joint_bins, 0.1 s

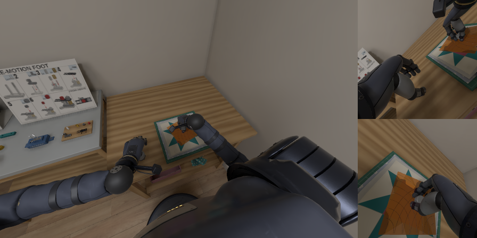R joints -1 23 -11 122 6 -80 28, 464 -244 809, 2 0 -100, 99 -13 2, 13, tips 16 31 124, 21 56 125, 4 64 126, -13 55 122, -27 57 109. L joints 61 31 -100 132 1 -81 84, 404 -5 882, 27 -12 -95, -87 39 -30, 40, tips 15 -19 125, 21 -75 125, 4 -74 125, -13 -75 122, -27 -77 110. Torso joints 699. Base. Camera 117 -36 1404, 56 -30 -78, -47 -88 0

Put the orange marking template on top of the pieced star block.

128 128 128 128 128 128 128 0 127 128 128 128 128 128 128 127 128 128 128 128 128 127 128 128 128 128 128 128 128 128 106 128 128 128 128 128 128 128 128 128 128 128 128 128 128 128 128 128 128 128
